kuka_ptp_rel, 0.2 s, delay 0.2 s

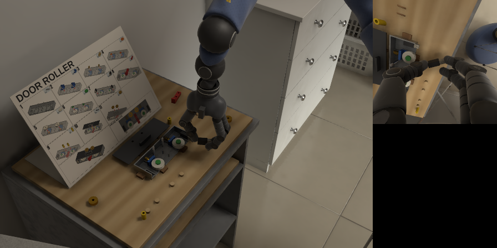R joints 22 122 -46 134 -54 6 -3, 351 -641 80, 4 -2 -100, -52 85 -3, 30, tips 0 -27 176, 15 30 179, -15 22 177. Torso joints 625. Base. Camera 956 55 1023, -44 -57 -69, -79 61 0

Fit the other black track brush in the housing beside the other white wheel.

PTP_REL {A1 -3.17, A2 -4.17, A3 6.63, A4 -4.68, A5 -3.78, A6 1.38, A7 7.90}
GRIP(15.4)
